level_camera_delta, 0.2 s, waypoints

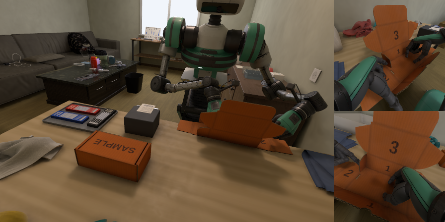R 285 394 605, 42 90 -11, -25 0 -97, 18, tips 15 24 124, 15 70 125, 6 44 74, -10 40 66, -21 39 60. L 434 372 586, -49 81 33, 59 2 81, 91, tips 13 31 113, 14 -106 123, 6 -44 74, -10 -40 66, -21 -39 60. Base. Camera 412, 4 46 88, 100 -8 0

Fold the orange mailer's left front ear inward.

R499513501501500501499t497501501i499500500m500500500r500500500l500500500 L478503499499504501499t500500500i501502501m500500501r500500500l500500500 B500500500
